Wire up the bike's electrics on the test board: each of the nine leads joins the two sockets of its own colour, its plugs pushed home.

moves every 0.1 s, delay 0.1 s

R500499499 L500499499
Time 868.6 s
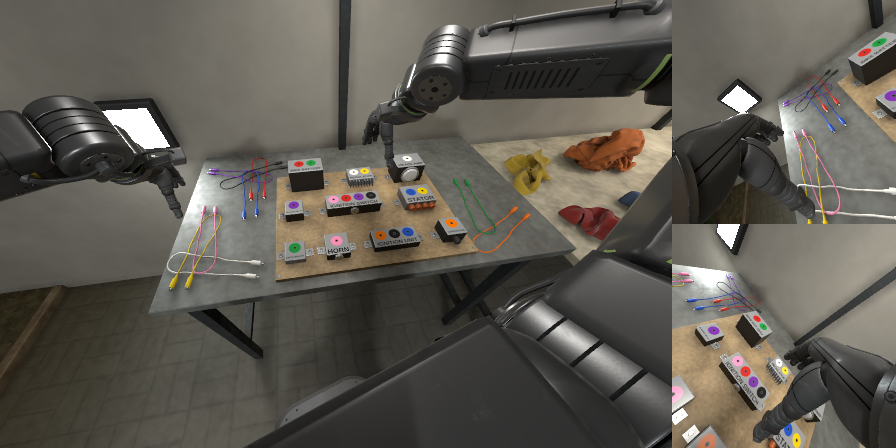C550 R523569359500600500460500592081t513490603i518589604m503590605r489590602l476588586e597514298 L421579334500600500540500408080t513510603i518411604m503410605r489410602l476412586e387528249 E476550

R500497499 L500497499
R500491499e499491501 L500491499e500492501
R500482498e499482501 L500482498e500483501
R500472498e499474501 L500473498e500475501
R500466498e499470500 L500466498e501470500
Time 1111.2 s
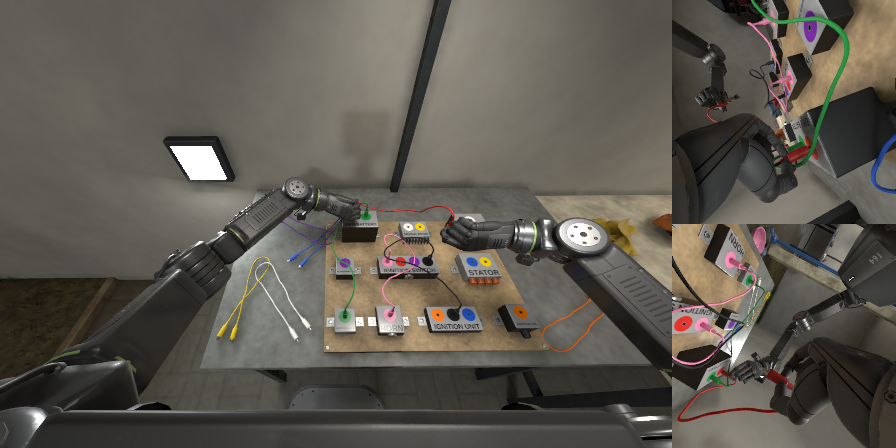C551 R561598329450529582415500448000t515530590i516548591m505537553r491536547l482535542e621587235 L516627370562548562429499571001t514472590i515454592m506463555r492466550l482467545e435595298 E500550

Lt503488494i503512492l500499499
Lt503483490i503516488
L499501499r500499499l500499499
L499502499t503482490i504516488m500499499
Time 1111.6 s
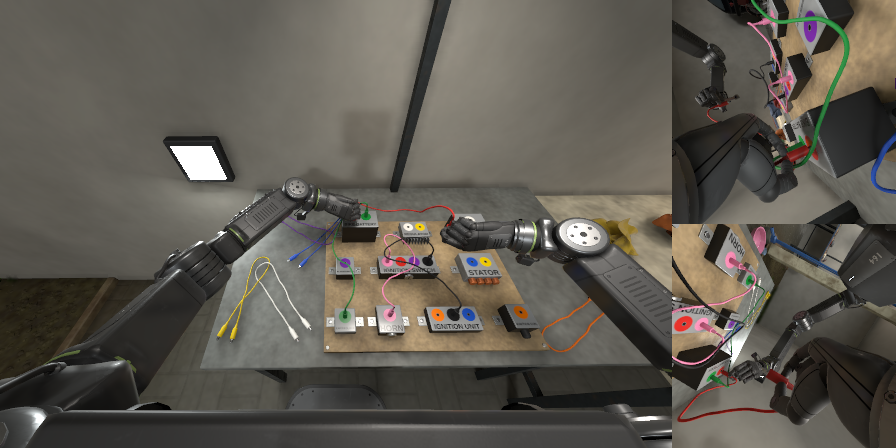C551 R561598329450529582415500448000t515530590i516548591m505537553r491536547l482535542e621587235 L516627370562548562429499571000t514472590i516455592m506463554r492465548l482466544e435595298 E500550

L499504499
L499506499r500499499
L498508499t503487492i503513492
L497510500
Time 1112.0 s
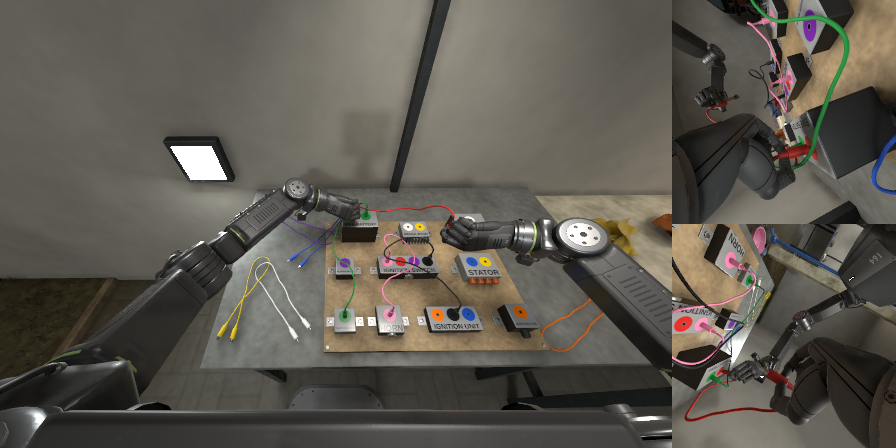C551 R561598329450529582415500448000t515530590i516548591m505537553r491536547l482535542e621587236 L516627371562547562429499571000t514467589i516458589m506462552r492464547l482465543e435595298 E500550

L496512501
L496513502
L497514502
Lt503486492i503514491
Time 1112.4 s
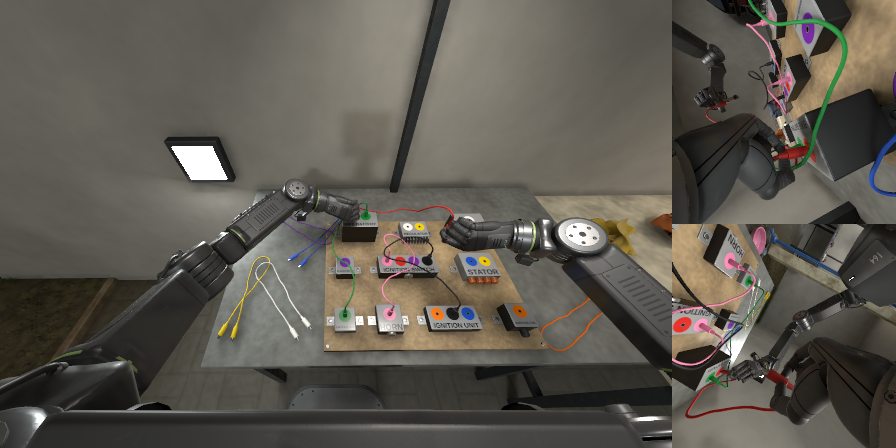C551 R561598330450529582415500448000t515530590i516548591m505537553r491536547l482535542e621587237 L515629371562547562429499571000t514467589i516459590m506462551r492464547l482465543e437596299 E500550

Lt503484491i503514490
Li503514489
Li504515488
Lt504484489
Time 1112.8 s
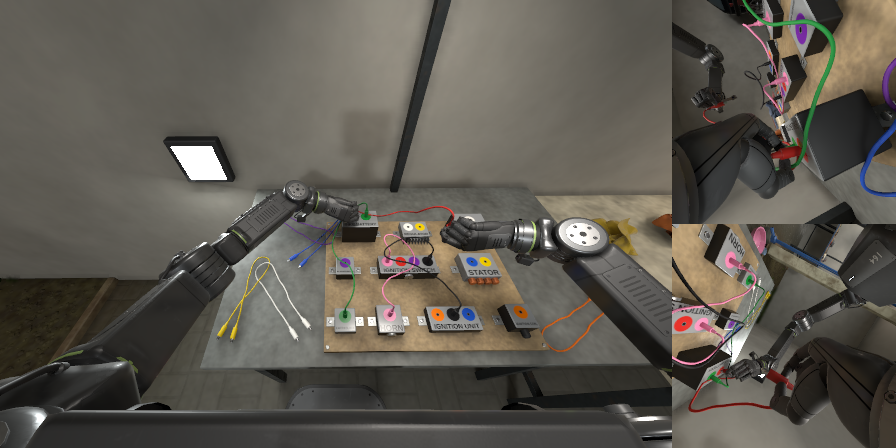C551 R561598330450529582415500448000t516530590i516548591m505537553r491536547l482535542e621587236 L515630371562548562429499571000t513466590i516459591m506462550r492464547l482465543e437596298 E500550

hold
hold
L499503499t503486490i503513489m500501504
L499501499t502494495i501504495m500502506r500501503l501501502
L499498499t501505500i499492500m500500508r500502507l501501504
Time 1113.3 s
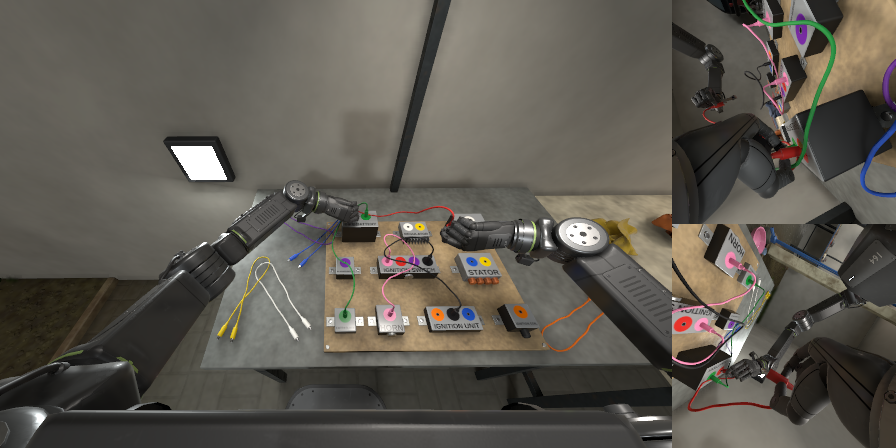C551 R561598330450529582415500448000t516530590i516548591m505537553r491536547l482535542e621587236 L515630371562548562429499571000t513466590i516458591m506463550r492464548l482465543e436596298 E500550

L500496499500500499500t501508501i498488501m500501509r500502505l501502506
L500492499t501509501i498488501m500500509l500501505
L501491499t501507500m500500508r500500502
L501493500t501503500i500498500m499499510
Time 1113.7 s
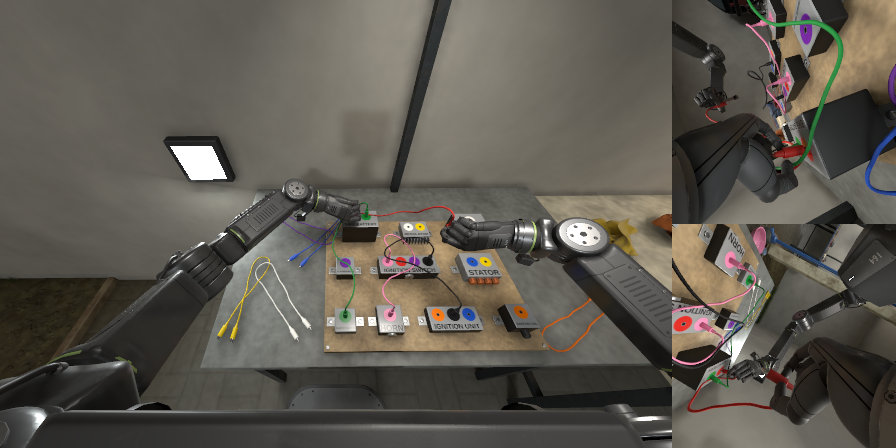C551 R561597329450529582415500448000t516530590i516548591m505537553r491536547l482535542e621587236 L515627371562547562429500571007t514474590i515446592m506464558r492466553l482467549e436595298 E500550

L500496500500500499500t500501500i500501500m499499510l500500501
Lt500499500r500500502
L499500499
Lm500498502
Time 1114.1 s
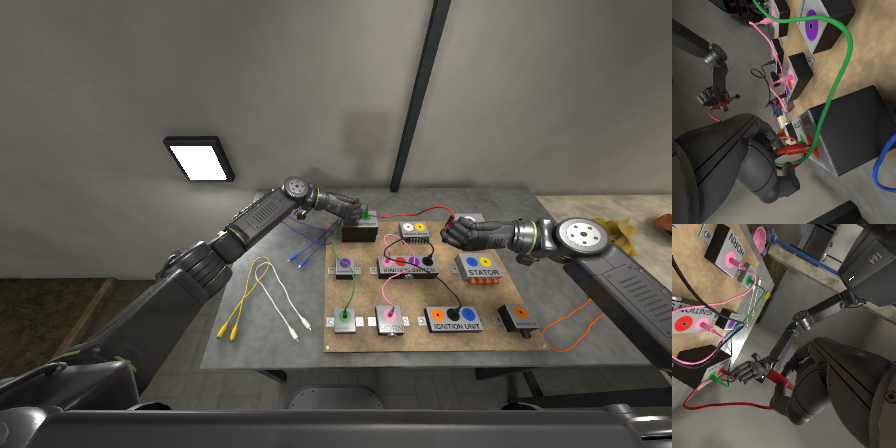C551 R561598329450529582415500448000t516530590i516548591m505537553r491536547l482535542e621587235 L516626371563547562430500571008t515475590i515446592m505463567r492466555l482467550e435595298 E500550

Lm500498501
L499501497t500496500m500500496
L499501492m500501495
L499501490
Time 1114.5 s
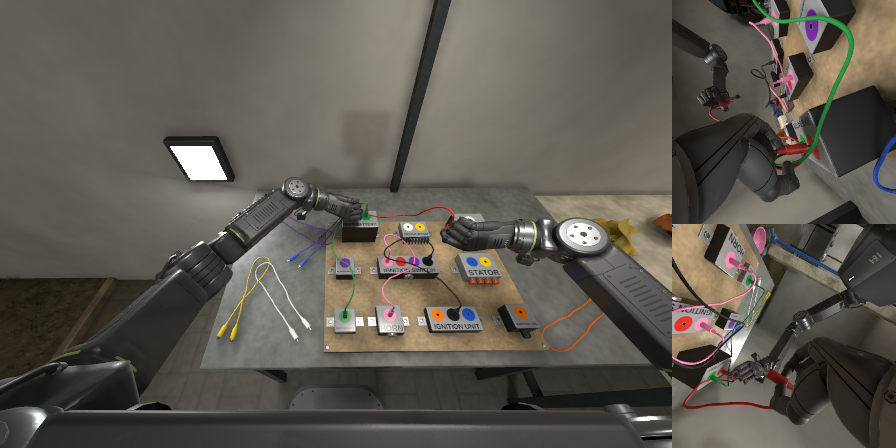C551 R561598329450529582415500448000t516530590i516548591m505537553r491536547l482535542e621587235 L516626370563547562429500571005t515472590i515446592m505462564r492466556l482467550e435596298 E500550

hold
hold
Lt500498500
L500500500
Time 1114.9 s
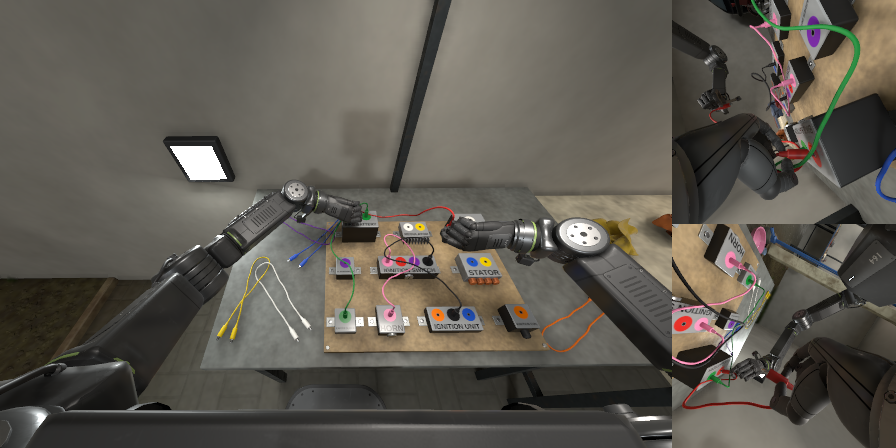C551 R561598329450529582415500448000t516530590i516548591m505537553r491536547l482535542e621587235 L516627368563547562429500571003t515470590i515447592m505463562r492466556l482467550e433597297 E500550

L500500501t500497500
L499500503
L499500504t500501499i500502499
L499500504t500498498i501505498m500501498r500500498l500500498
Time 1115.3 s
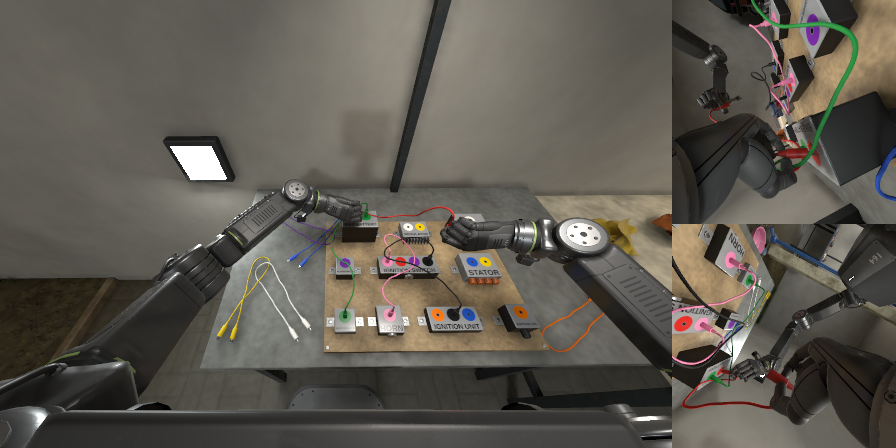C551 R561598329450529582415500448000t516530590i516548591m505537553r491536547l482535542e621587235 L516627369563547562429500571001t515468590i515447592m505463562r492466556l482467550e434596297 E500550

Lt500497498i501506498m500500497l501500498
L499500501r500500497
Lm500500497l501500498
Lt501497499r500500498
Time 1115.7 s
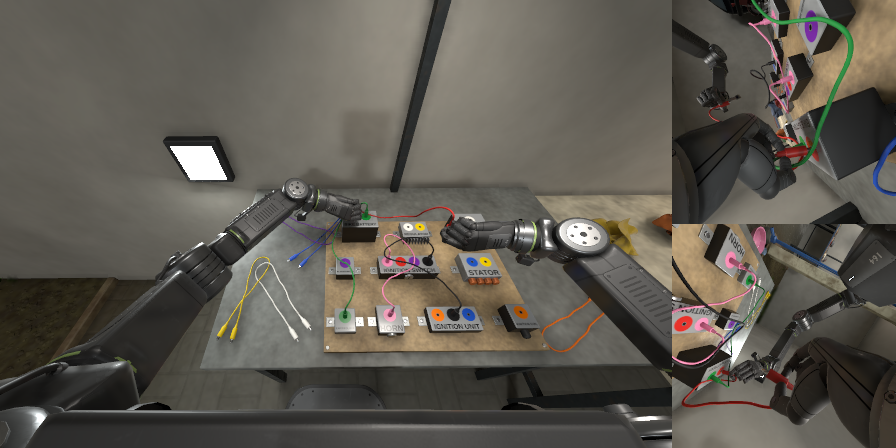C551 R561598329450529582415500448000t516530590i516548591m505537553r491536547l482535542e621587235 L516627370563547562429500571000t514468589i515451590m505463559r492466553l483467548e435596298 E500550

Li501503499m500500497r500500498l500500498
hold
Lt500503501i499497500m501500500
Lt498515503i498487501m500500504r500500502l500500501
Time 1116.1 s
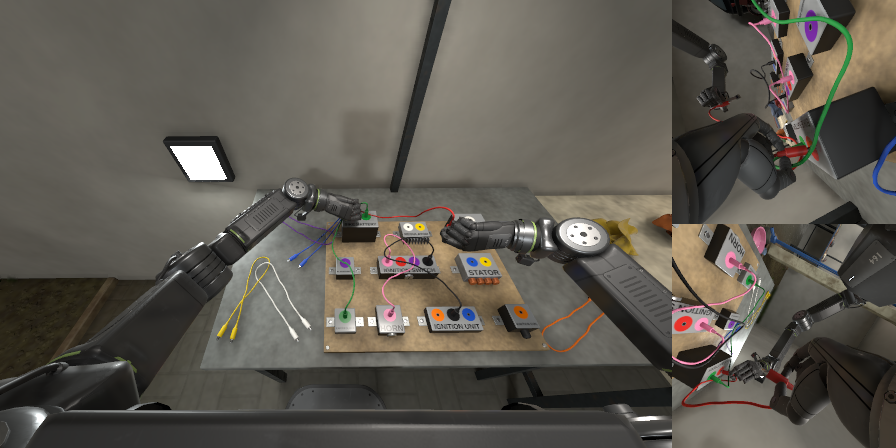C551 R561598329450529582415500448000t516530590i516548591m505537553r491536547l482535542e621587235 L516627370563547562429500571000t514468589i516450591m505463556r492466551l483467546e435596298 E500550

Lt498522503i497481501m500500505r500501503
Lt498519501i498483501m500500505
Lt499512500m500500503l500500501
Lt500505499r499500501l500500501
